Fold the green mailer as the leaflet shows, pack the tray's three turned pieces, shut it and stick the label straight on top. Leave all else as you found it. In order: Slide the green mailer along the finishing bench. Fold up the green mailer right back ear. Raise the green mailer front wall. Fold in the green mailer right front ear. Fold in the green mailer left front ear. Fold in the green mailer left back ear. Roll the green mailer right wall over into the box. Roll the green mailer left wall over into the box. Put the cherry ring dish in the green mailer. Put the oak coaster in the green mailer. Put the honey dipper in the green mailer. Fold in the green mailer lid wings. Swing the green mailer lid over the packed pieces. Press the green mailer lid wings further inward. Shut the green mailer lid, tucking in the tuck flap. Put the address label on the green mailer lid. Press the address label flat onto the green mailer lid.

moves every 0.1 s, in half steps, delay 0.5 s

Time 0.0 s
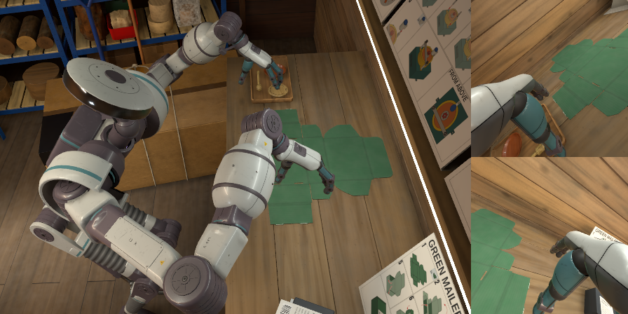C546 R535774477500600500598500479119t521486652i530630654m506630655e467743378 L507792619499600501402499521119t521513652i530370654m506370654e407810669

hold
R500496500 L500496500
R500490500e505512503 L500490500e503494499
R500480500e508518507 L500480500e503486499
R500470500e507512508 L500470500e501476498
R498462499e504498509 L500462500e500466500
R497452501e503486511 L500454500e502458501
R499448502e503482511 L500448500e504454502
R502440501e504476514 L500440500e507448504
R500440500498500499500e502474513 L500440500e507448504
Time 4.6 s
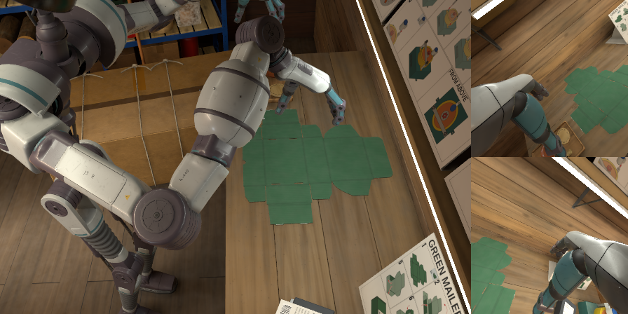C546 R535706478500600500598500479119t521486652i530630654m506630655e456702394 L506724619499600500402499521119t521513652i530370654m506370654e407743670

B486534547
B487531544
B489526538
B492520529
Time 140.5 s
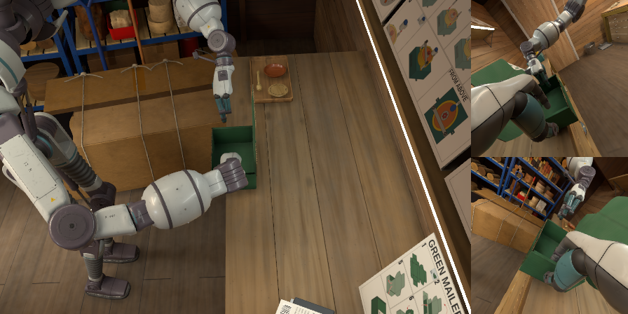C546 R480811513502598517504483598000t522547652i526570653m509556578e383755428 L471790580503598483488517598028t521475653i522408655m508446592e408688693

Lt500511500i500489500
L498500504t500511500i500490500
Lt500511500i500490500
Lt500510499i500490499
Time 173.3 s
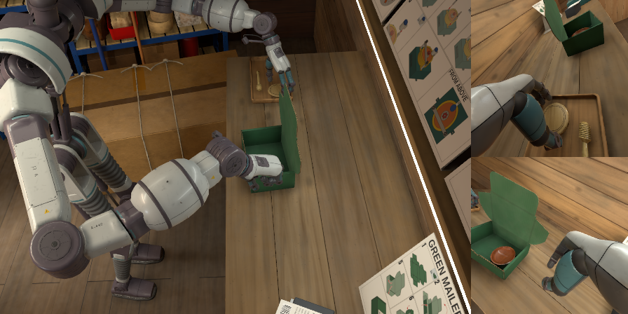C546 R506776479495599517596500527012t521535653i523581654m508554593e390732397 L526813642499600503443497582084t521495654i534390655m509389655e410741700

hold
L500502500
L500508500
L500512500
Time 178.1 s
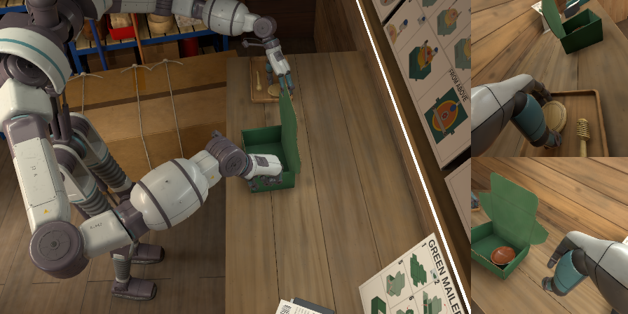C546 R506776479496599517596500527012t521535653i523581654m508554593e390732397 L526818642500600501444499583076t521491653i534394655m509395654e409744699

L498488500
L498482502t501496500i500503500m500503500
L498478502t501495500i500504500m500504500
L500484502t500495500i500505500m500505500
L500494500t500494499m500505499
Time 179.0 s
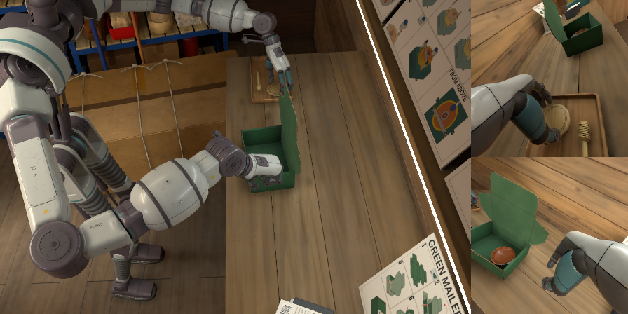C546 R506776479496599517596500527012t521535653i523581654m508554593e390732397 L525812642500600501444499583057t521480653i533402655m509403654e409742700

Lt500496500i500505500m500504500
Lt500497500i500505500m500504500
Lt500497500i500505500m500504500
Lt500496500i500505500m500504500
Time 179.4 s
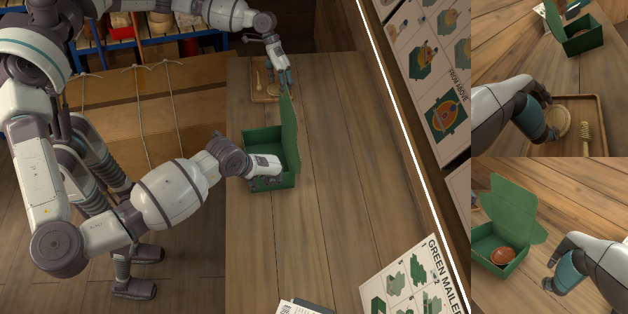C546 R506776479495599517596500527012t521535653i523581654m508554593e390732397 L526812642499600501444499583050t522477653i533407655m509407654e409742700

Lt500496500i500505500m500504500
Lt500496500i500505500m500504500
Lt500496500i500505500m500504500
Lt500496500i500505500m500504500
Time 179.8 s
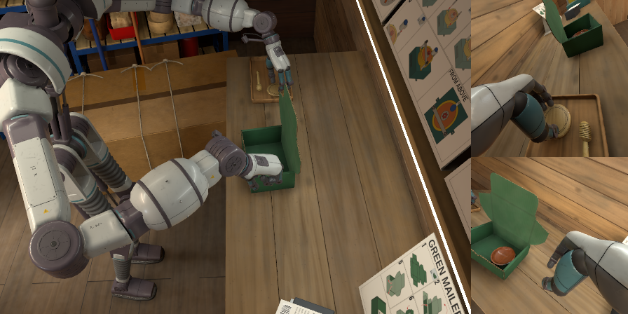C546 R506776479495599517596500527012t521535653i523581654m508554593e390732397 L525812642499600501444499583041t522474653i533412655m509412654e409742700

Lt500496500i500505500m500504500
L500500500t499496500i500505500m500504500
Lt499496500i500505500m500504500
Lt500496500i500505500m500504500
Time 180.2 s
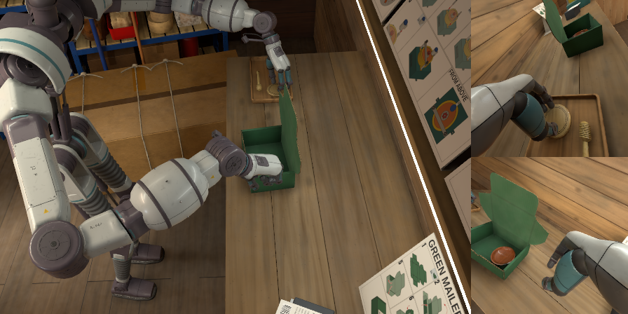C546 R506776479495599517596500527012t521535653i523581654m508554593e390732397 L525812642499600501444499583031t522469653i533418655m509417654e409742700

Lt500495500i500506500m500504500
Lt500495500i500506500m500504500
Lt500495500i500506500m500504500
Lt500495500i500506500m500504500
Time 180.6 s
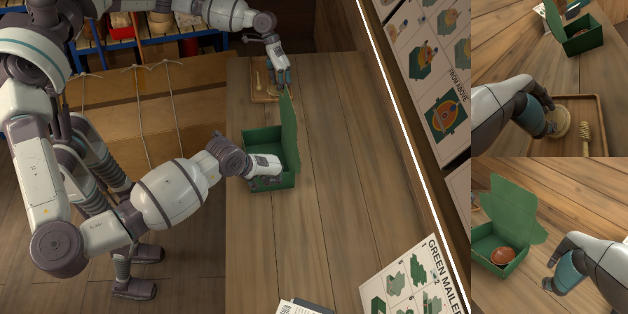C546 R506776479495599517596500527012t521535653i523581654m508554593e390732397 L525812642499600501444499583019t521464653i533425655m509423654e409742700

Lt500495500m500505500
Lt500495500m500505500
L500496500500502500500t500495500m500505500
L500480506498508498500t500495500m500504500
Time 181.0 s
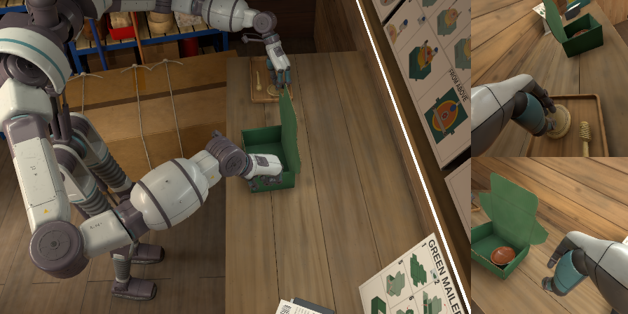C546 R506776479495599517596500527012t521535653i523581654m508554593e390732397 L525812642499600501444499583009t521458653i533432655m509427654e409742700

L501466512494518496500t500498499i500501499m500501499
L499474518488534497500t500494498i500503499m500502499
L499494520484548497500t501491497i499505498m500504498
L502508522480554495500t501490497
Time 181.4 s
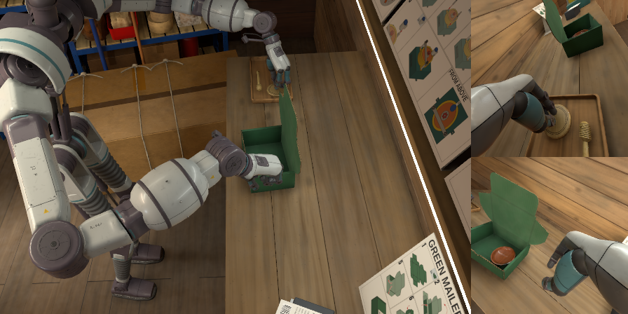C546 R506776479495599517596500527012t521535653i523581654m508554593e390732397 L525812642499600501444499583000t522452653i533436655m509433654e409742700

L504510522479554493500t500498499i500501499m500501500
L501508520484548495500t500499500
L501506516488538497500
L501504508494522498500
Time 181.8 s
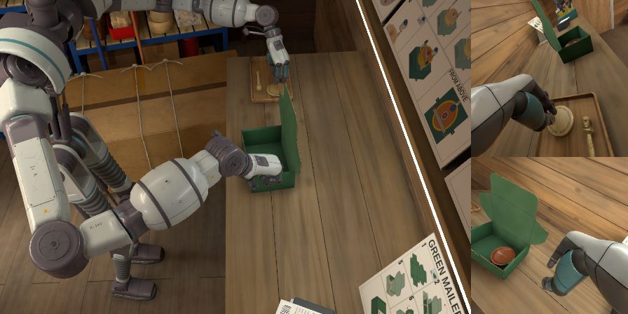C546 R506776479495599517596500527012t521535653i523581654m508554593e389732397 L525807645501600493463507593000t522449653i534437655m509436654e411742698

L500504502498508500500
hold
hold
hold
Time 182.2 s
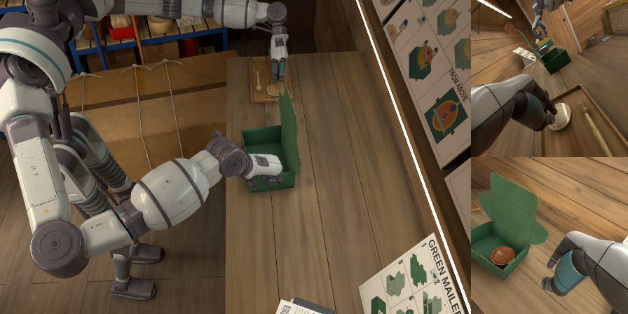C546 R506776479495599516596500527012t521535653i523581654m508554593e390732397 L526809648502598480495520598000t521449653i534436654m509436654e419746691

L500500500t500501500i500497501m499501499
Lt499516503i500482504m498508491
Lt500529504i497461505m497516469
Lt500550501i489449500m499511450
Lt501543498i489458495m501500454
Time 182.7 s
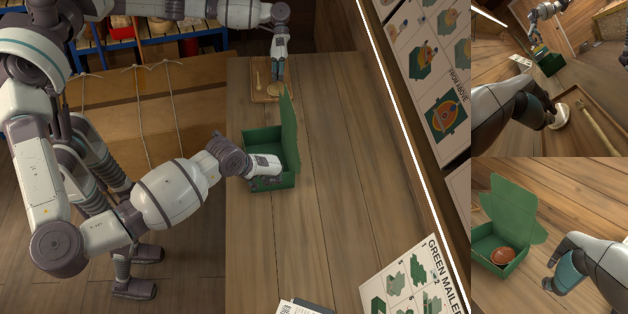C546 R506776479495599517596500527012t521535653i523581654m508554593e390732397 L526809649501598479499521598000t521449653i534436654m509436654e421746690

Lt500533495
Lt500517496i496487496
Lm501499497
hold
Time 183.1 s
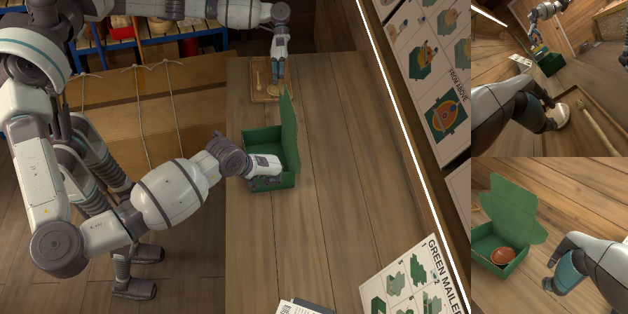C546 R506776479495599517596500527012t521535653i523581654m508554593e390732397 L526809649501598479499521598035t521480657i531396659m506452620e421746690

Ri499501500 Lt501500500i500501500
R485496517498492498500t500503500i500498500 Lt500496501i500505501
R465492543494482496500t500504500i500497500 L500502498t500493501i500507501
R443486570488472495500t500504500 Lt500490501i500506500
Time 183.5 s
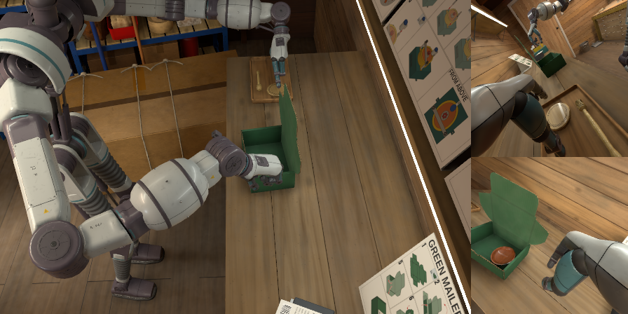C546 R506776479495599517596500527012t521535653i523581654m508554593e390732397 L526809649501598479499521598083t521512652i522372653m508446594e421746690

R430484585485466493500t500504500i500496500 L500504500t500490500i500505499
R427482594485462493500t500504500 L500504500t500490500i500503498
R433484597486462495500i500496500 L500504500t500490500i500502498
R445486604488464495500t500504500i501496500 L500504498t500489500i500504499
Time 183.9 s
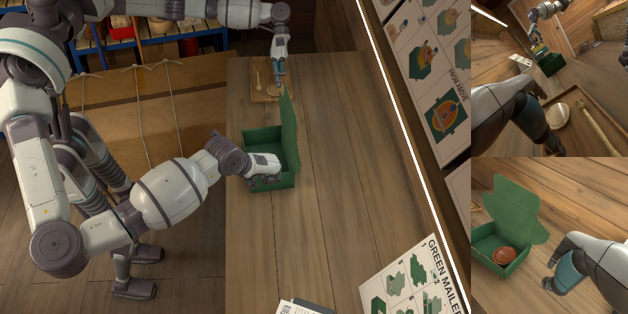C546 R503775483496599515595499532009t521538653i523580655m508554593e389732397 L526809648501598479499521598075t522509653i522381656m509446593e421746690

R458490611490468495500t500504500i501496500 Lt500490497i500507500
R470494614492472495500t500504500i501496500e570530549 L500504498t501490490i500510496
R480496618494476494500t500504500i500496500e576530559 L502502500t502490484i501510490
R489496619496478494500t500504500i500496500 L500504500t502492484i502509485
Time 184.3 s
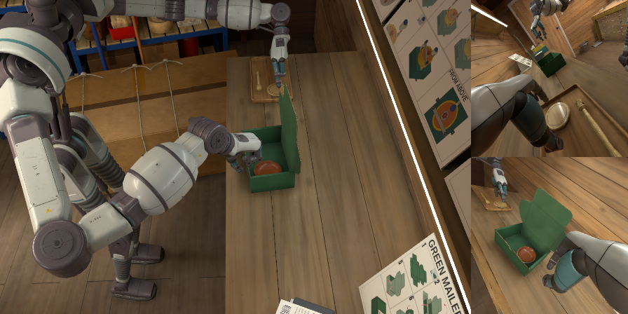C546 R487772502499600502582499557001t522542653i524575655m508554593e392733398 L526810648501598479499521598057t522494653i522388655m509446593e421746689

R493496619496480496500t500504500i500496500 L500504500i502508485
R493498619496480496500t500504500i501496500 Lt500497495i501503492
R493498619496480494500t500503499i501497499 L500502498t500497498i499499501
R495500619496478494500t501515495i502485495m500500497 L502502498t500496499i499501503m500500499
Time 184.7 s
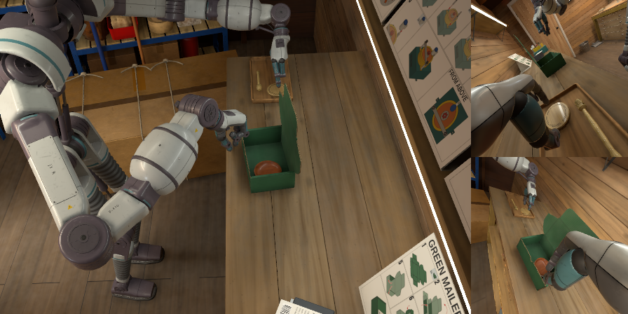C546 R482771525504600497570499571000t522547653i525570655m508554593e405739408 L526810648501598479499521598035t524479640i523402647m509446593e421747689

R497504619496478494500t502518493i503483493m500499496 L500504498t500501500i501502498m499500500
R504512616495478492500t501509497i502491497m500500496 L500504500t500502502i501501499
R508518616497480492500t500502499i500498499m500500496e559514592 L500504500t500498500i501503497m500500498
R516524613497480492500t500501499m500500496 Lt500501501i500499500m500500501
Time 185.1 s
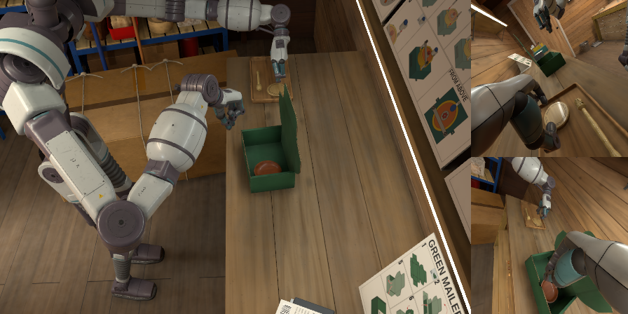C546 R480770549508600494560500580000t522550653i525567655m508554593e422746425 L526811648501598479499521598029t524475633i524406639m509446593e421747689

R522530611497480492500i500498500m500500496 L500502498t500499500i500501500m501500500
R528536606499478490500m500501497 L500502500t500501500i500499499m500500501
R530540604499478490500i501498499m500501499 L500504500
R531542602499480490500 L500504500t500501499
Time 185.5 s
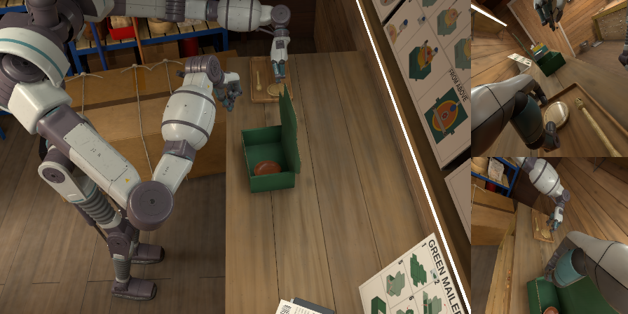C546 R481773572513599492547500588000t521550653i525567655m509554587e435749444 L526812648501598479499521598026t524474634i525409636m508446591e421747689

R534542604499480490500m500500501 L500502498
R534542604499480490500 L500502498
R532542604499480490500e522498589 L500504498
R531542598499480490500
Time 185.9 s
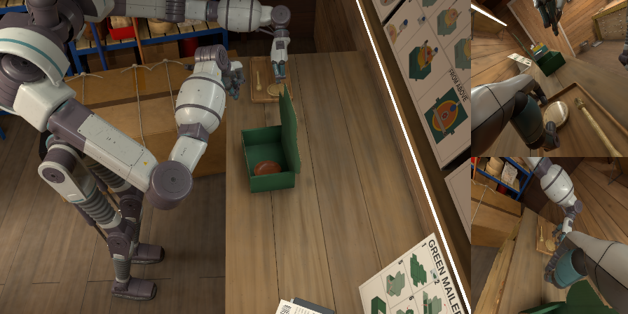C546 R486779591519598493535500594000t521550653i525566655m509555584e443752462 L526812648501598479499521598027t524475634i525408636m508446592e421747689

R531544590499480490500 L500502500
R527546572500484494500 L500502500500500502500
R524546550 L500504500
R522546532
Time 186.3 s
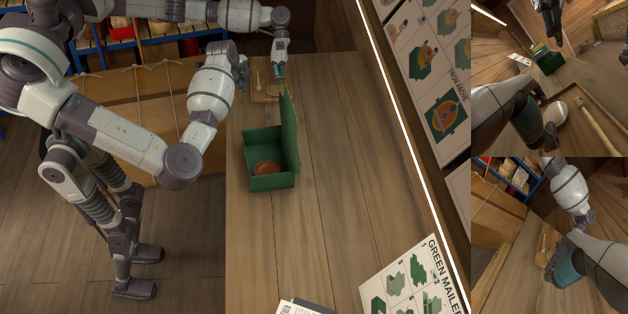C546 R493788615527596494520500598000t521550652i525567655m508555585e448752481 L526813647501598479499521598028t524475633i525408635m508446592e421748688

R520552521 L500504498
R517554517
R517554515502500498500
R517552515
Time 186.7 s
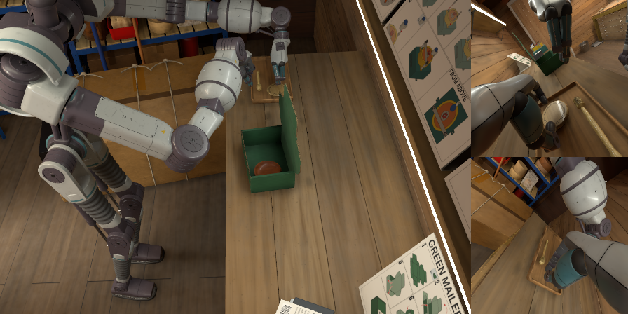C546 R498796628530595495511501599000t521550652i525567655m508555585e450752496 L526813647500598479499521598028t524475633i525408635m508446592e421748688

R517552515
R515540509
R506520506
hold
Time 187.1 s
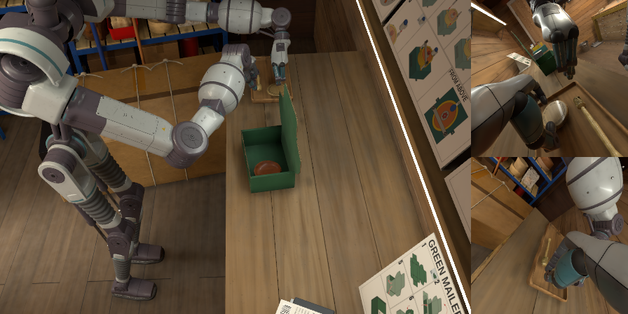C546 R502807633530595496511500599000t521550652i525567655m508555585e448756501 L526814647500598479499521598028t524475633i525408635m508446592e422748687

Ri500497500
hold
Ri500497499
R500506500
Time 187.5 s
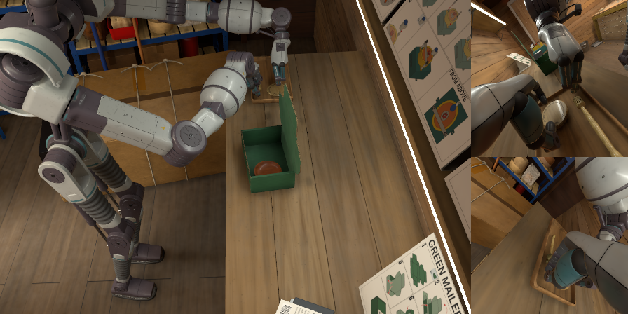C546 R505814634531595496512500599000t521550652i525567655m508555585e447758505 L526814647500598479498521598028t524475633i525408635m508446592e421748688

R500510500
R500514500
R500512500
R500512500
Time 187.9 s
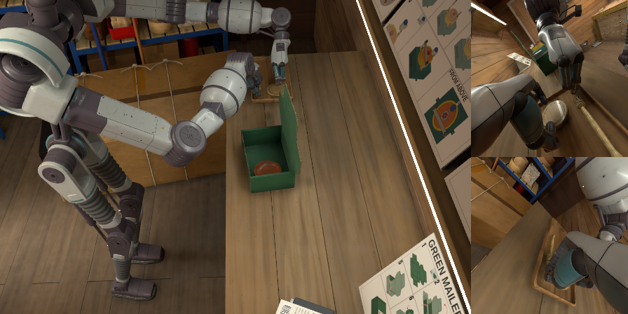C546 R504814634531595496511500599000t521550653i525566655m508555585e447758505 L526814647500598479499521598028t524475633i525408635m508446592e421748687

R500500500
hold
hold
hold
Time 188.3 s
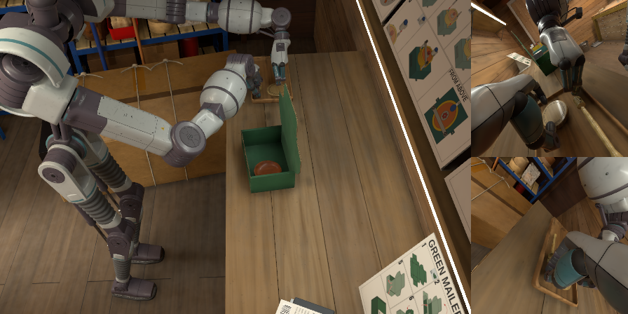C546 R504816634531595497511500599000t521550653i525566655m508555585e446759505 L526814647500598479499521598028t524475633i525408635m508446592e421748687

hold
hold
hold
R500504498
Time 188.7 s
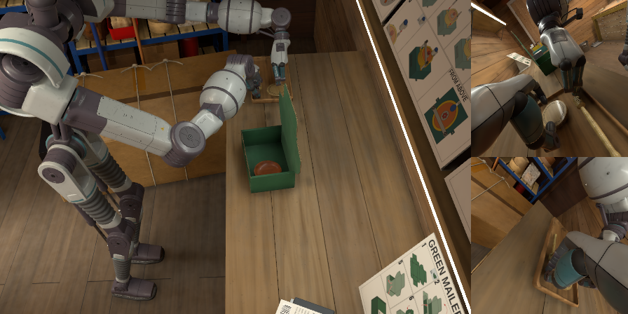C546 R504816634531595497511500599000t521550653i525567655m508555585e446759505 L526814647500598479498521598028t524475633i525408635m508446592e421748687

R500510498
R500516498
R500518500t500502499
R500520498i501499500
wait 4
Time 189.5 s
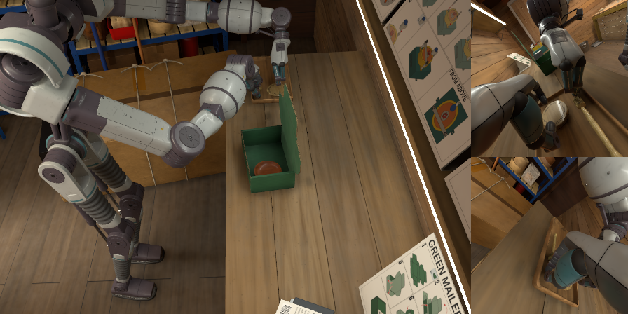C546 R504816634531595497511499599000t521550653i525566655m508555585e446759505 L525814647500598479499521598028t524475633i525408635m508446592e422748687

L504514502
R500522498 L506528500
L504536498
L506528498500500498500
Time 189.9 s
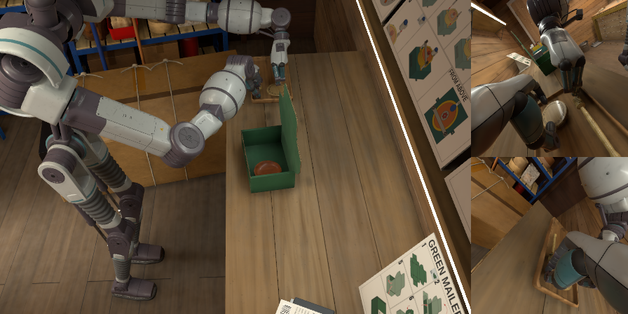C546 R504816635531595498511499599000t521549652i525566655m508555585e445759505 L525814647500598479498521598028t524475633i525408635m508446592e422748687

L504516500
hold
Rt500502499
hold
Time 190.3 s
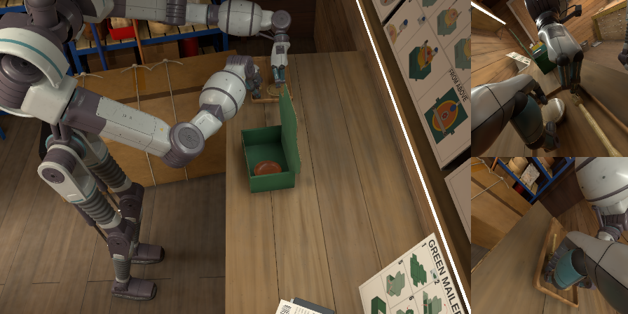C546 R504816635531595498512499599000t521549652i525565654m508555585e445759505 L526819647500598479498521598028t524475633i525408635m508446592e422750685

hold
Ri501501500
hold
L506500502
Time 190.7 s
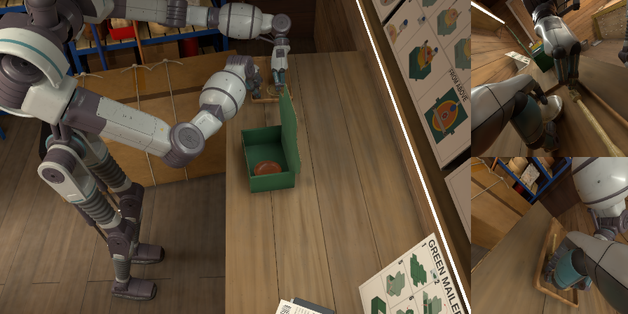C546 R504816635531595498511499599000t521548652i525565654m508555585e445759505 L526821646501598479499521598028t524475633i525408635m508446592e422751685

hold
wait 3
L502502502
L502504502
L502506502
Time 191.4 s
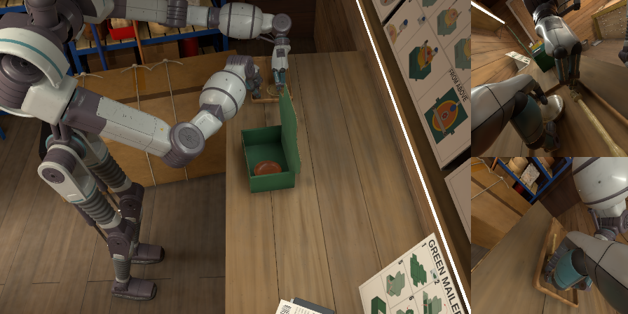C546 R505816635532595498512499599000t521549652i525566654m508555585e445759505 L526821646501598479499521598028t524475633i525408635m508446592e423751684

L502506500
L502506500
hold
R500524498
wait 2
Rt500503500 Lt500500501
Li499501500
hold
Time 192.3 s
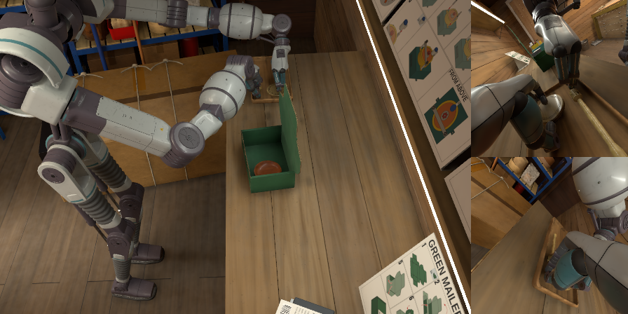C546 R505816635532595498511499599000t521549652i525565654m508555585e445759505 L526821646501598480499520598028t524475633i525408635m508446592e423751684

hold
L502506498
L502504494
L503504490
Rt500502499 L503504488
L503504488
L501504488
L501504488
L501504488
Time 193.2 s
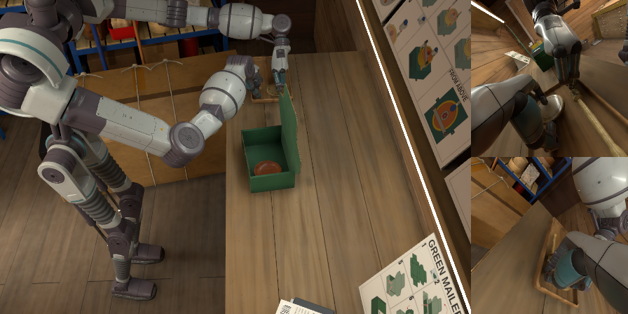C546 R505816635532595498511499599000t521549653i525565654m508555585e445759505 L526821645501598480499520598027t524475633i525409635m508446592e423751684

L503504488t501500500
L503506488
L503506492
L502504496
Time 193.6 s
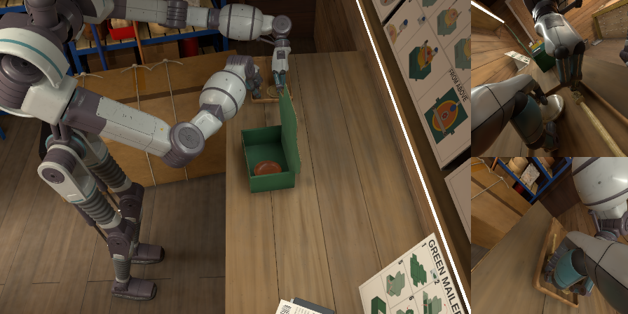C546 R505816635532595498511499599000t521549652i525565654m508555585e445759505 L526821643501598480499520598027t524475634i525409635m508446592e423752684

hold
hold
hold
Lt499500500
